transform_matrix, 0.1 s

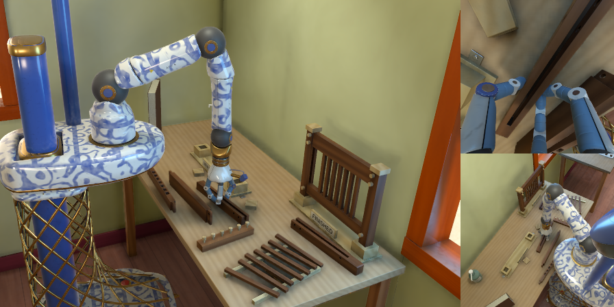R 409 -58 723, 0 0 -100, -95 -30 0, 23, tips 0 -29 146, 7 12 141, -8 12 141. Base. Camera -57 -1470 1635, 30 85 -44, 95 -32 4
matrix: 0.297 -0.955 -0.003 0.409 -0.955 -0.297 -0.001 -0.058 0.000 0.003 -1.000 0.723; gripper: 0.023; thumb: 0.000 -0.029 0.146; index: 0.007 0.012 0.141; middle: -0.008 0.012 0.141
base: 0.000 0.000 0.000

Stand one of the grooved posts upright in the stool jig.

matrix: 0.293 -0.956 -0.001 0.409 -0.956 -0.293 -0.014 -0.057 0.013 0.005 -1.000 0.744; gripper: 0.008; thumb: 0.000 -0.006 0.137; index: -0.001 -0.001 0.133; middle: 0.000 -0.001 0.133
